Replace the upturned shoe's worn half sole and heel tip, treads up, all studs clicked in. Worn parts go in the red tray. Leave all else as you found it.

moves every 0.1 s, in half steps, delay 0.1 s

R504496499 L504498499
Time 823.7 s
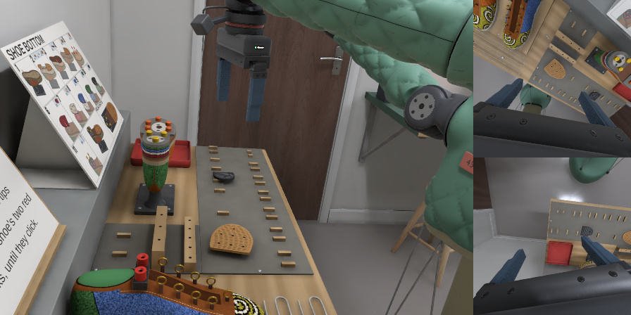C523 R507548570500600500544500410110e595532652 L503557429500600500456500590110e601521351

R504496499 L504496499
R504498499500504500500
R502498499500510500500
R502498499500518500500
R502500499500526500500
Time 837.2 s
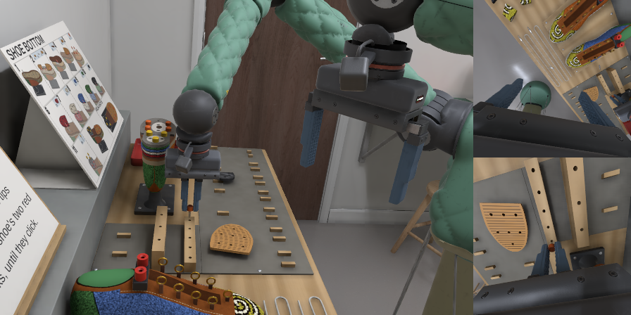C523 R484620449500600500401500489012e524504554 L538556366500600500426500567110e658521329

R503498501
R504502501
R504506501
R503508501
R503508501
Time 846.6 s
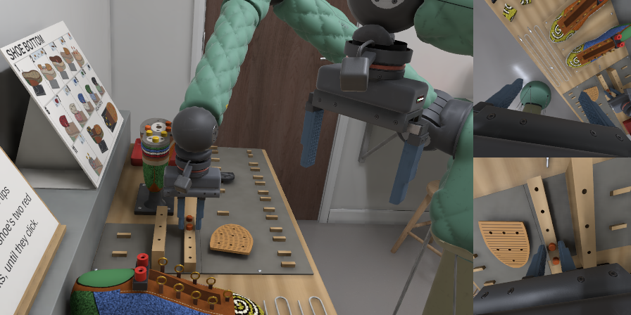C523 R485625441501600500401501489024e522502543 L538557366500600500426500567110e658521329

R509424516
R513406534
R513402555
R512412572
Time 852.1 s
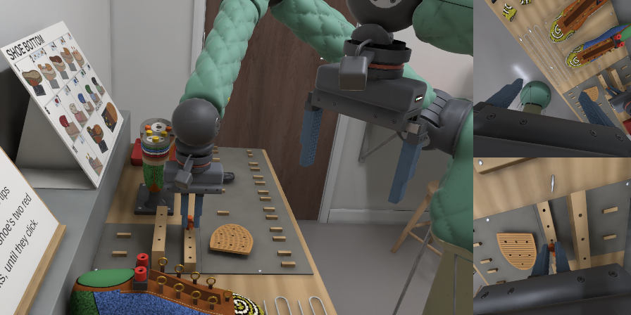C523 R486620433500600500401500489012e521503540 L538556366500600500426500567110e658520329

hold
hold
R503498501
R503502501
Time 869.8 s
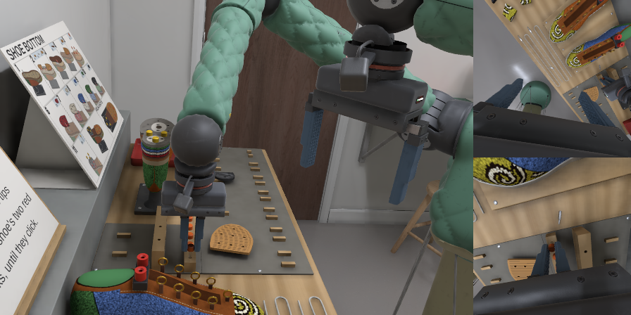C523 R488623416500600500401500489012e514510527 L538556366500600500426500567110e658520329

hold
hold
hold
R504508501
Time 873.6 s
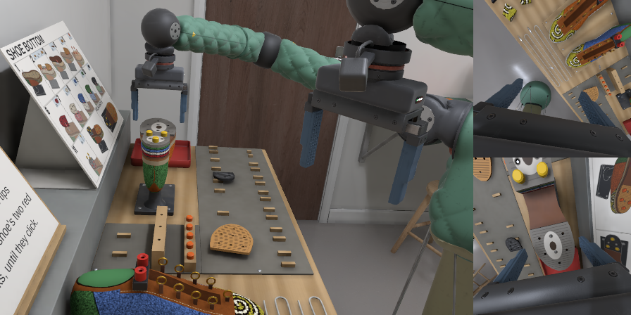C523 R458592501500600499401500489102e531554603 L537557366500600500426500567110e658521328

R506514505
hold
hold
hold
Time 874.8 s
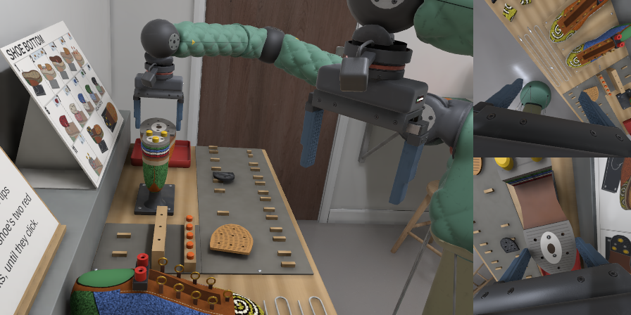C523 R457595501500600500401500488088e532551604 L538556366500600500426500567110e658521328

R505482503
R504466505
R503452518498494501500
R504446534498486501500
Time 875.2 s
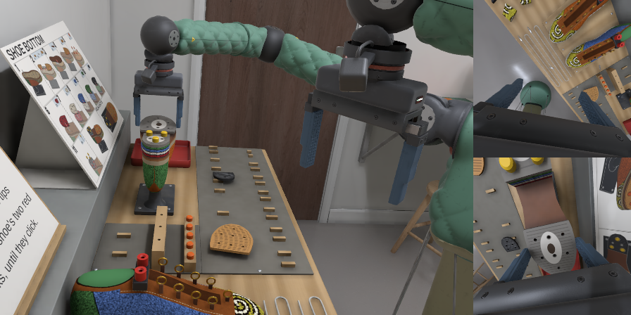C523 R457591502500600501401500488088e533550604 L538557366500600500426500567110e658521328

R504448553500476500500e523464514
R504452572502466499500e536448520
R504464579500462500500e537462524
R502478579500460500500
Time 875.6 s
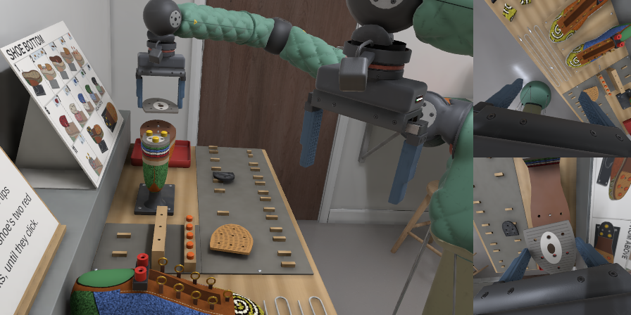C523 R457582514500600500405500469088e542540610 L538556366500600500426500567110e658521328

R500496575500460500500
R499510571502460499500
R501522565503462501500
R502534560501460502500
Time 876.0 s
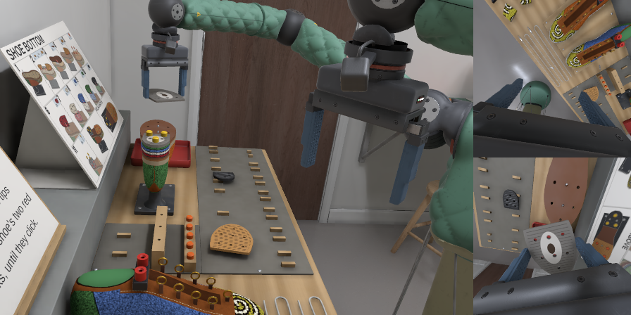C523 R457582529500600500418500443088e550536616 L538556366500600500426500567110e658521328

R504544553500460500500
R503554543500460500500
R502562535500460500500
R503568529500462500500
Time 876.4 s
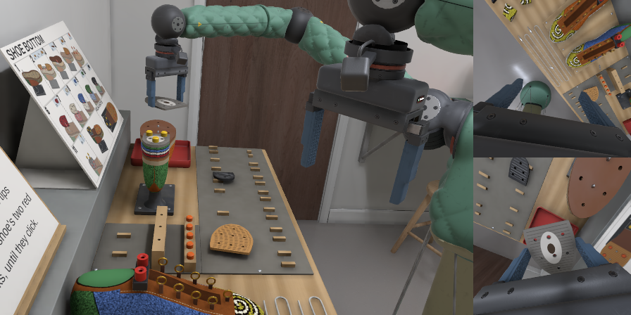C523 R456593539500600500437500422088e556536620 L538556366500600500426500567110e658521328

R502574520500462500500
R503580516501462502500
R502582512501468502500
R503584510500476500500
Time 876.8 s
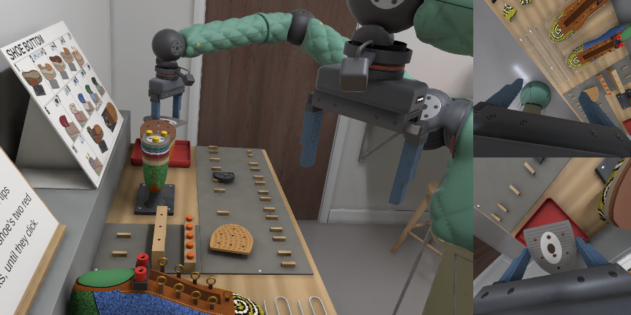C523 R456610544500600500461500408088e556538621 L538557366500600500426500567110e658521328

R504574505
R503554503500496500500
R504526501
hold
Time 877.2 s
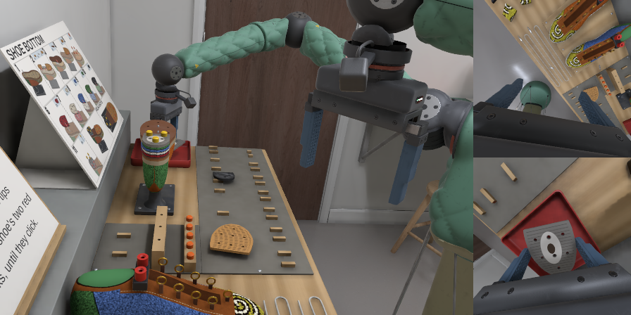C523 R456624545500600500469500405088e554539621 L537557366500600500426500567110e658521328

hold
hold
hold
hold
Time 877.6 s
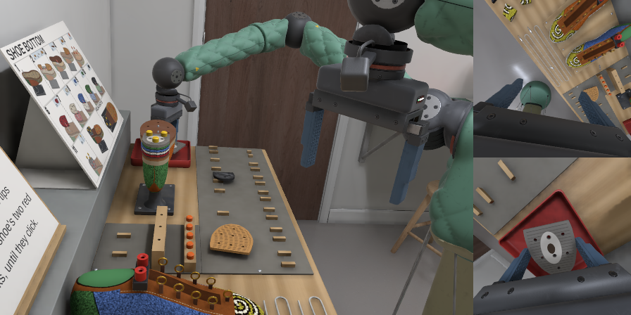C523 R456624544500600500468500405088e554539621 L538556366500600500426500567110e658521328

R502514499
R502530499503500501500
R504536499
R504528499503498501511
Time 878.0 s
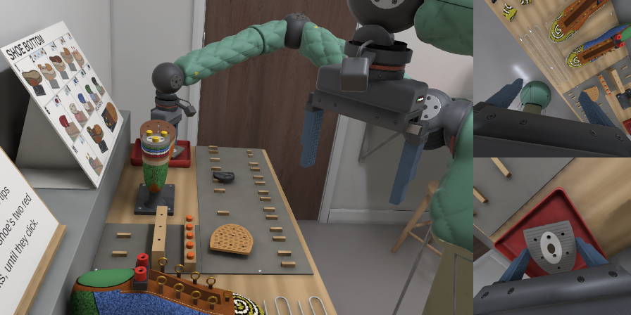C523 R456630544500600501468501405088e553540620 L538556366500600500426500567110e658521328

R504514501
R503502501
hold
R502492499
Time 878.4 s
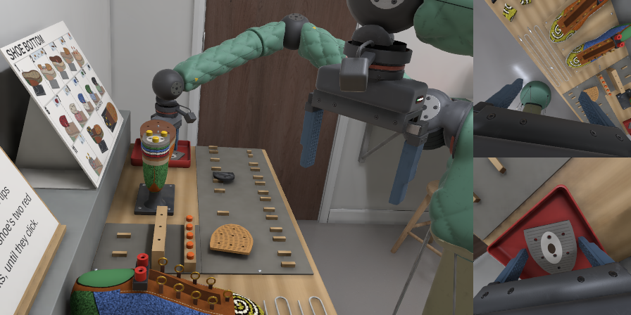C523 R456632544500600501469501405099e552541620 L538556366500600500426500567110e658521328

R502476499
R502452499e496510501
R506420498498504501500
R508398493498508501500
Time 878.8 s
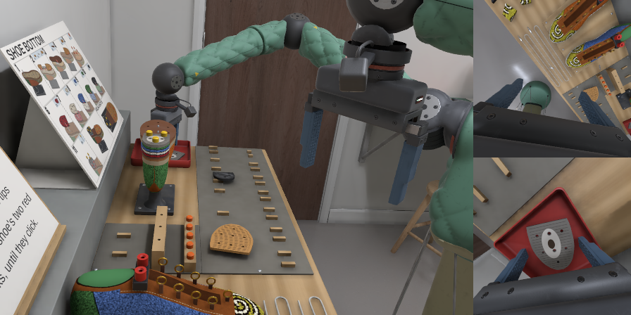C523 R457624544500600501468501405099e554540621 L537556366500600500426500567110e658521328

R510388486499514498500
R514386477499520498500
R520390464499526498500
R526396456497528499500
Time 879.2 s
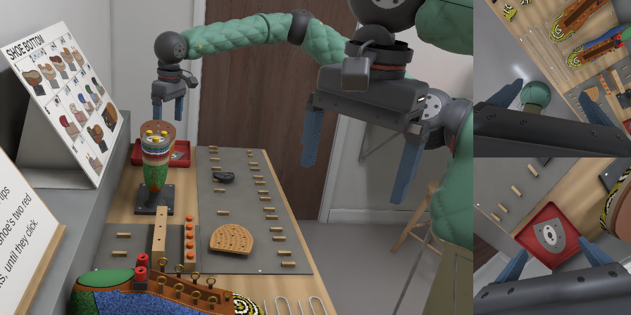C523 R459601539500600500456500410099e556536621 L538556366500600500426500567110e658521328

R531402444497528499500
R535408437497528499503
R542416426497532497500e459522477
R545428421497532497500e454526473
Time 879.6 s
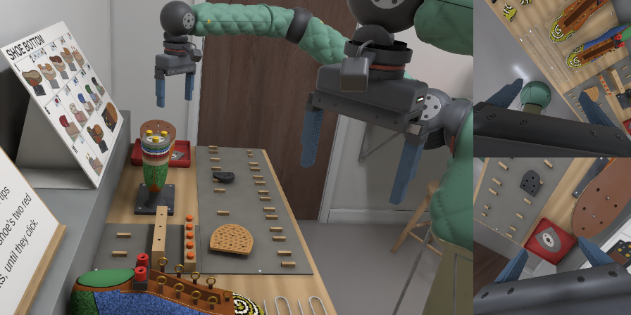C523 R466582527501600498438500422101e553536619 L538556366500600500426500567110e658521328

R546438412497532499500
R549448407497532499500
R552460404497532499500
R554468404497532497500e433542452
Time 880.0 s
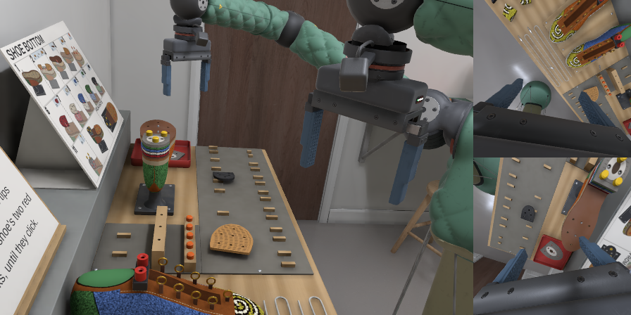C523 R475572507502600497421499438102e544540612 L538556366500600500426500567110e658521328

R548482414497530497500e439534452
R541490424497526499500e466482458
R541494429497524499500e494420460
R547500416497526499500e497400451
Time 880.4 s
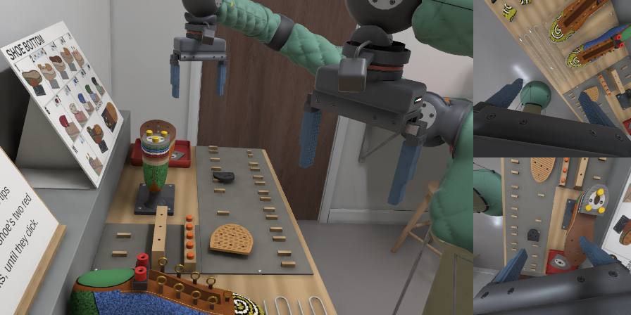C523 R483570491503600495411500455102e539536605 L537557366501600500426500568110e658521329

R554510404496530499500e489410438
R553524400496532499500
R549534401495532497500
R546546406495532497500
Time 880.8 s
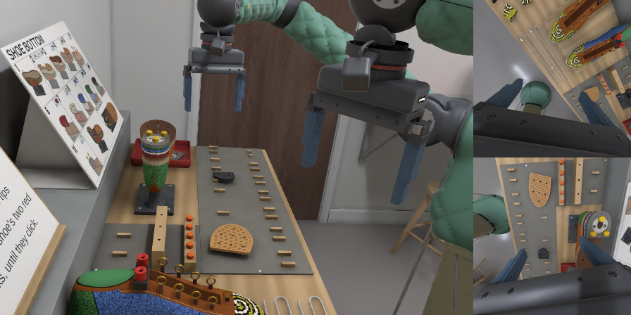C523 R494574470502600493403501476102e537518593 L538556366500600500426500567110e658521329

R544554413496530499500
R543564415497530499500
R539572423497528499500
R535584430496528499500
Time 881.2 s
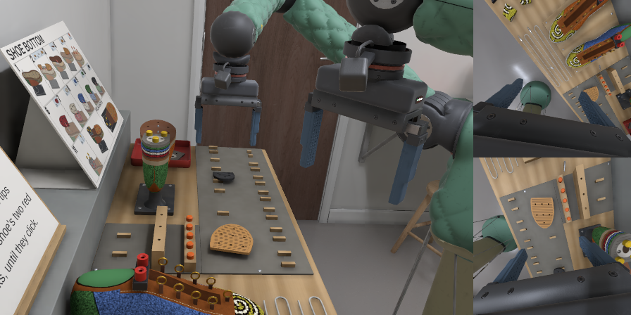C523 R502588453502600492400502498102e533507578 L538556366500600500426500567110e658521329

R529592439496524499500
R522598451496520499500
R519600461497514499500
R514600471
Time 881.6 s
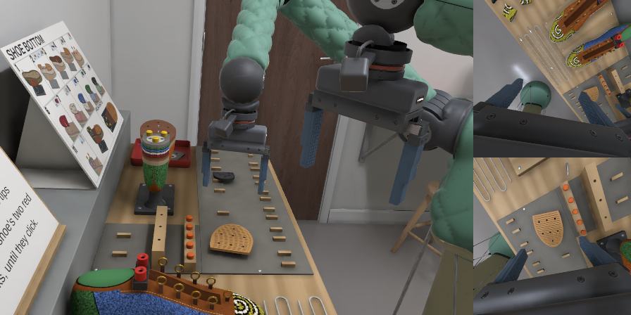C523 R507608442502599490401503513102e528504563 L538557366500600500426500567110e658521329

R508592479
R505572488
R505546494
R504518499
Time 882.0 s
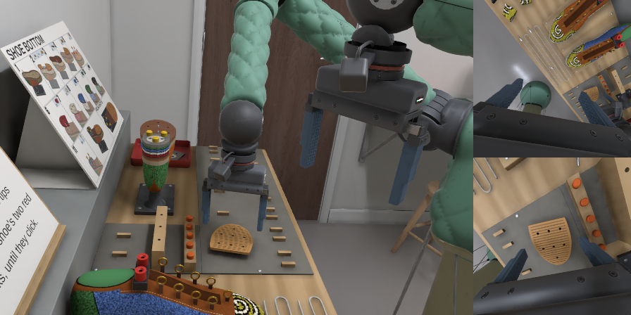C523 R508624438502599490401503513102e523506554 L537557366500600500426500568110e658520329

hold
hold
hold
hold
hold
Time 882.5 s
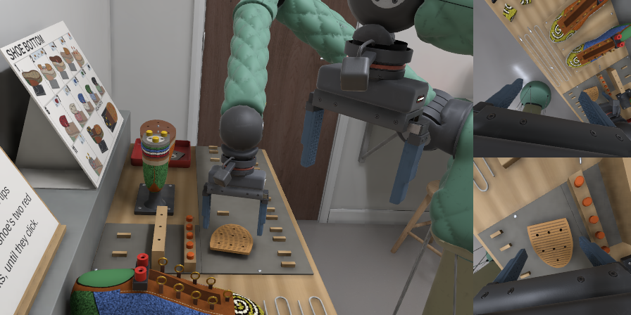C523 R508624438502599489401503513102e523506553 L538556366500600500426500567110e658521329

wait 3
R504510499501500502500
R505524496
R505528496
R503520497
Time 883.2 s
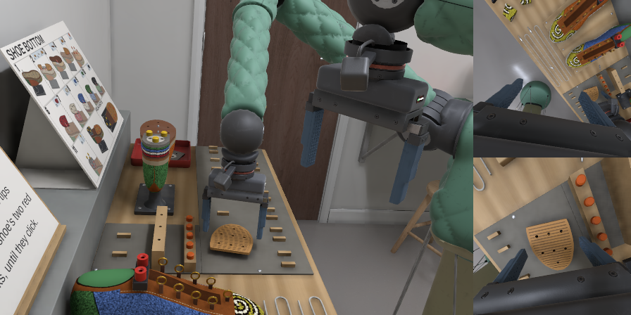C523 R508628438501599490401502513102e522506550 L538556366500600500426500567110e658521329

R502510499
hold
R504496501
hold
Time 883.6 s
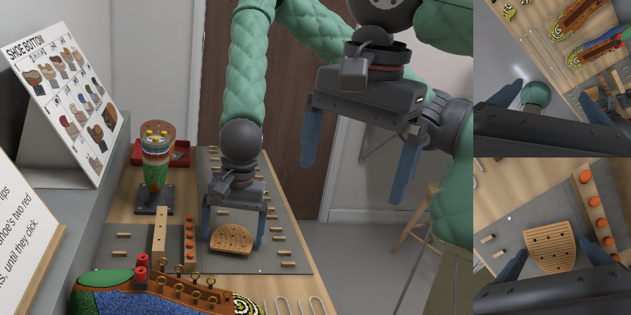C523 R508630437501599490401502513102e521507549 L538556366500600500426500568110e658520329

hold
hold
R502496499500500500460
R502496499500500500460
R503496501500500500460
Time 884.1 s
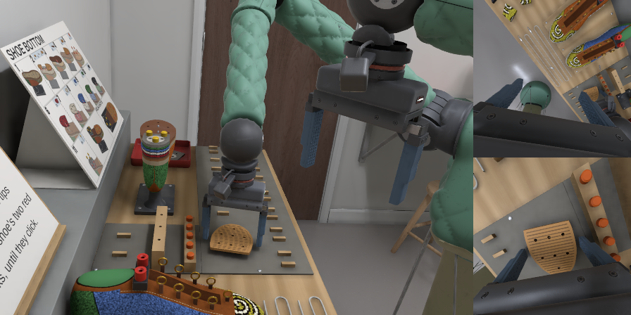C523 R508630437501599490401502513094e521507549 L538556366500600500426500567110e658521329

R504496501501500502460
R504494501501500502490
R504480501500500500490
R504462505500500500490
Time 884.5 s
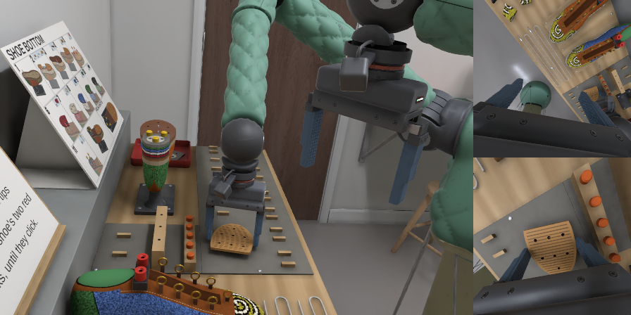C523 R508630437500599490401502513088e521506550 L538556366500600500426500567110e658520329

R512440524
R521428548502496499500
R520420569502494499500
R511424582504492501500
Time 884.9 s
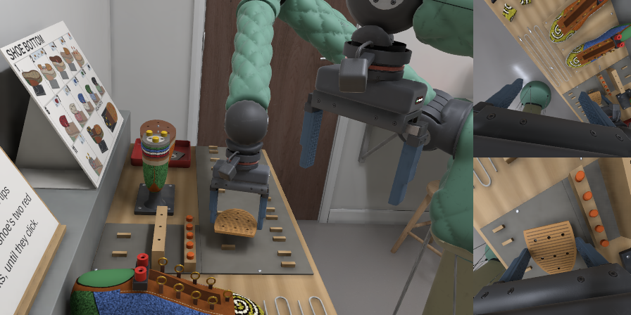C523 R511618444501599490401502512088e528505565 L538556366500600500426500568110e658520329

R496428589504492501500
R481430592506490500500
R465440590506490500500
R454442588507490502500
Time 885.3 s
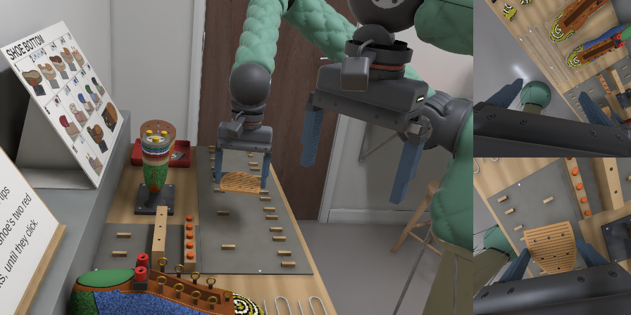C523 R508604462501600492400501505088e536512586 L538556366500600500426500567110e658521329

R443448585507490502500
R433450582507490502500
R425458576506490500500e512514526
R418462572506490500500e507510515
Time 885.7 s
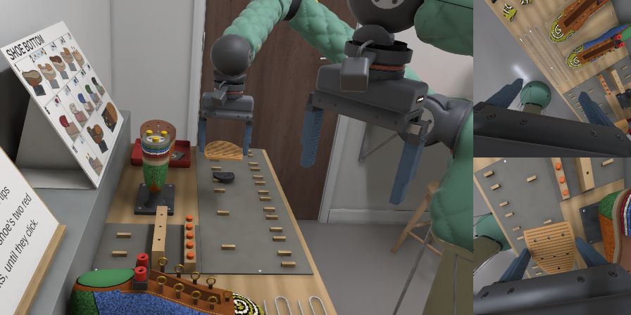C523 R496594479501600495400501498088e542517598 L538556366500600500426500567110e658521329

R410466568505492503500e497512505
R408472562505492503500e489514499
R405478559505492503500e480514489
R402486556505492503500e474518483
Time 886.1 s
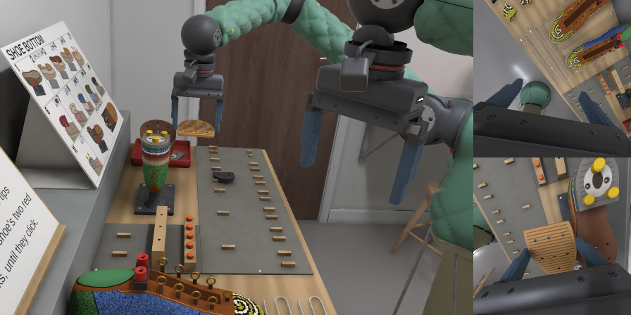C523 R477588492501600498400501491088e543519601 L538556366500600500426500567110e658521329

R408498548e469522480
R423510536e466524477
R452520521e471520482
R480524510
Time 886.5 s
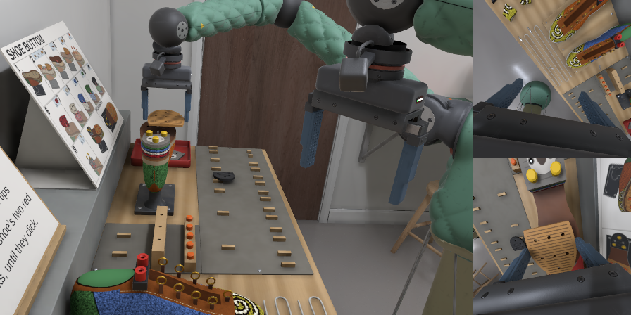C523 R459589501500600500401500489088e539523599 L537557366500600500426500567110e658521328

R497514503
hold
hold
hold
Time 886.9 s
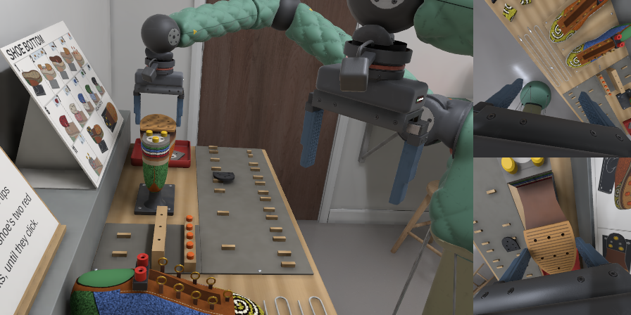C523 R457592501499600500401500489088e539523599 L538556366500600500426500567110e658521328

hold
R503500501500498500500
R504502501
R504504501
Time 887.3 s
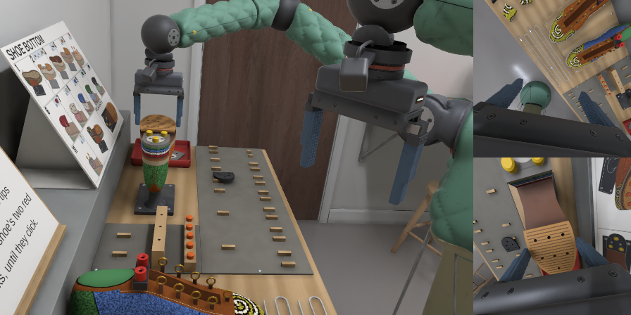C523 R457593501500600500401500488088e539524599 L538556366500600500426500567110e658521328

R504504499
R504506499
R504506501
hold
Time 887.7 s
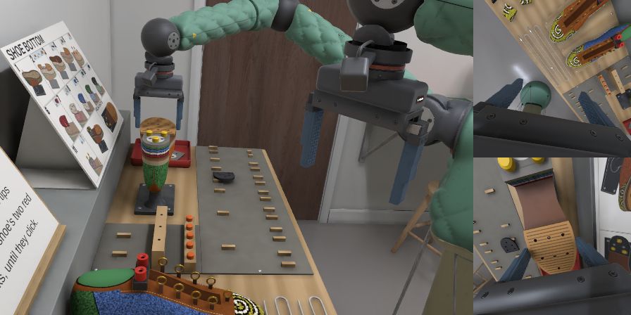C523 R457595501500600500401500488088e538525599 L538556366500600500426500567110e658521328

hold
hold
R503498501500500500511
hold
hold
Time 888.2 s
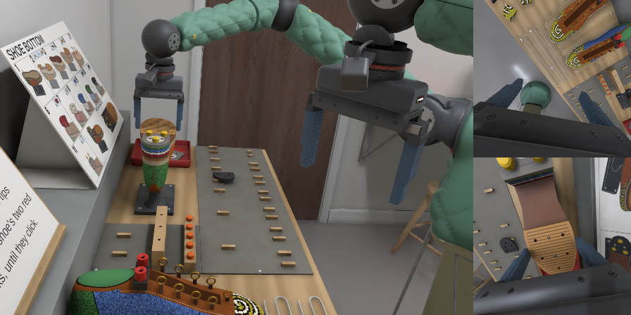C523 R457595501499600500401499488099e538525599 L538556366500600500426500567110e658521328

hold
R504486501
R506472500
R519464494
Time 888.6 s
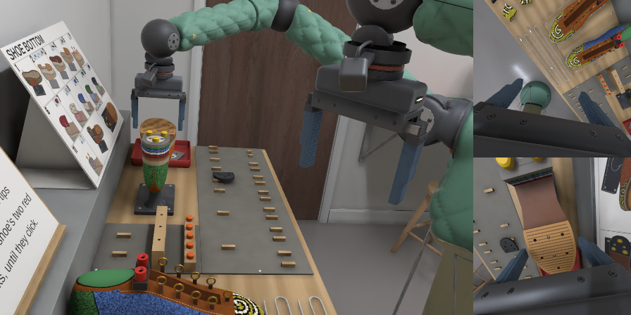C523 R457593501499600500401499488099e539524599 L537557366500600500426500567110e658521328

R542468487
R566478475
R585488463
R595498449500500500460
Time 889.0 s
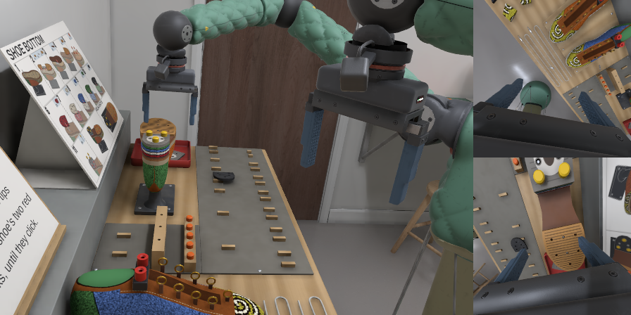C523 R469589496499600500401499488099e542520600 L538556366500600500426500567110e658521328

R595508441500500500460
R588518433499500498460e479486465
R577524426499500498460
R564532417499500498466
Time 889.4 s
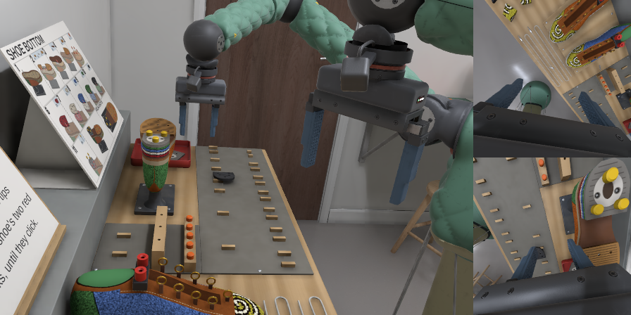C523 R487593483499600501401499488058e541516596 L538556366500600500426500567110e658521329

R550540411
R526548410e453462402
R506552412e455456388
R488556416498502501500
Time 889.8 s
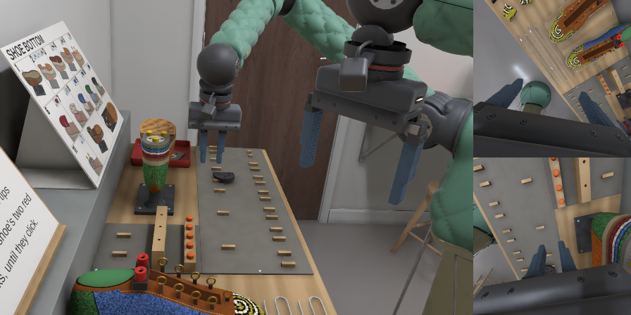C523 R493603465500600501401500488025e533508578 L537557366500600500426500568110e658521329

R471566421
R463572434
R464578453
R475570472
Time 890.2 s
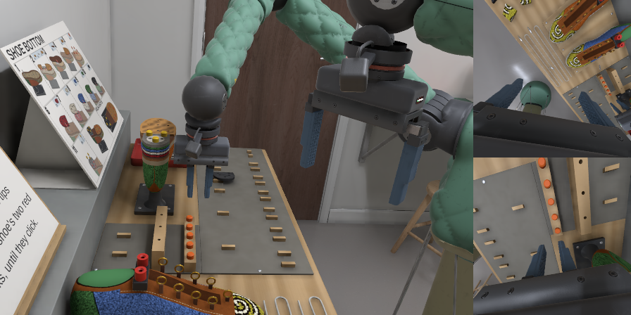C523 R486618451500600501401500489025e524508560 L537557366500600500426500568110e657521329

R488554489
R497532497
R502512499
hold
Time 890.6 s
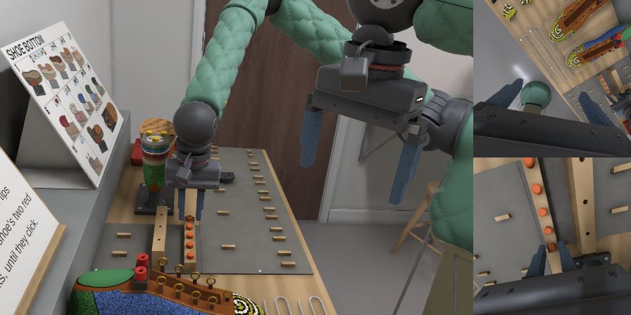C523 R484626449500600500401500489025e521511556 L538556366500600500426500567110e658520329

hold
hold
R503498501
hold
hold
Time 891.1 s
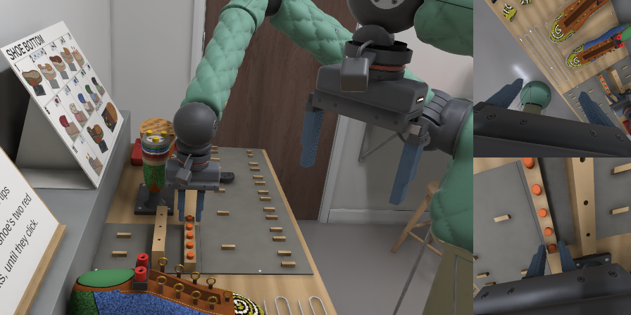C523 R484627449500600500401500489025e520511556 L538557366500600500426500567110e658521329

R503496501
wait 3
R503496501500500500475
hold
hold
R502496499
hold
